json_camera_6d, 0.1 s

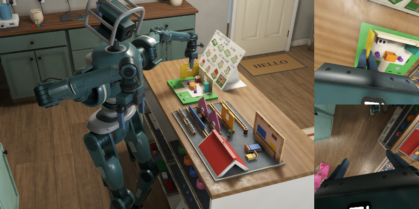R -94 50 1326, 3 84 54, 56 -46 69, 110. L 235 -265 2436, 3 84 54, 30 50 -81, 5. Base. Camera 1213, -2 -84 -54
{"right": {"position": [-0.094, 0.050, 1.326], "rotation": [-0.830, -0.283, 0.481, 0.558, -0.460, 0.691], "gripper": 0.110}, "left": {"position": [0.235, -0.265, 2.436], "rotation": [0.952, -0.183, 0.244, 0.304, 0.503, -0.809], "gripper": 0.005}, "base": [0.000, 0.000, 0.000]}

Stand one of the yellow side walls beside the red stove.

{"right": {"position": [-0.094, 0.050, 1.326], "rotation": [-0.830, -0.284, 0.481, 0.558, -0.459, 0.691], "gripper": 0.110}, "left": {"position": [0.236, -0.262, 2.435], "rotation": [0.952, -0.183, 0.244, 0.304, 0.504, -0.809], "gripper": 0.000}, "base": [0.000, 0.000, 0.000]}
